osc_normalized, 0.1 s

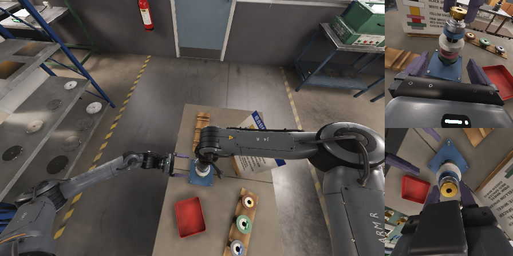R 384 -15 212, 0 0 -100, 86 -51 0, 50. L 377 76 139, 12 -93 -34, -99 -13 0, 94. Base. Camera 224 12 859, 48 9 -87, 19 -98 0

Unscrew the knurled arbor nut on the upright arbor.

[0.000, 0.000, 0.000, -0.001, -0.003, -0.216, -0.06, 0.000, 0.000, 0.000, 0.000, 0.000, 0.000, -1.00, 0.000, 0.000, 0.000]
